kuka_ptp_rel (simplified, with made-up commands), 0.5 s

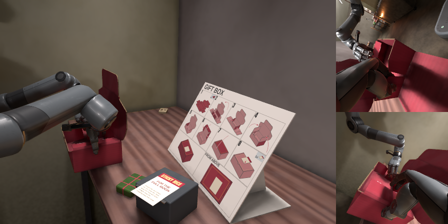R joints 42 55 -45 99 107 -49 -49, 578 -77 87, 6 33 -94, 19 92 34, 65, tips 17 6 124, 27 87 125, 6 87 124, -16 88 121. L joints 27 24 -11 92 66 -82 -92, 619 137 43, 47 -15 -87, 31 95 0, 0, tips 15 -39 122, 24 -54 125, 6 -51 124, -13 -47 120. Torso joints 609. Base. Camera 402 -856 429, 49 82 -29, 86 -51 2

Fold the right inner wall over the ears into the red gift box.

R: PTP_REL {A1 0.44, A2 -1.05, A3 0.75, A4 -2.38, A5 2.11, A6 -3.91, A7 -4.27}
R: GRIP(54.6)
R: SET_thumb({thumb_x 0.0, thumb_y -5.4, thumb_z 0.4})
R: SET_index({index_x -1.0, index_y -13.2, index_z 0.3})
R: SET_middle({middle_x 0.0, middle_y -13.9, middle_z 0.0})
R: SET_ring({ring_x 1.4, ring_y -14.1, ring_z 0.0})
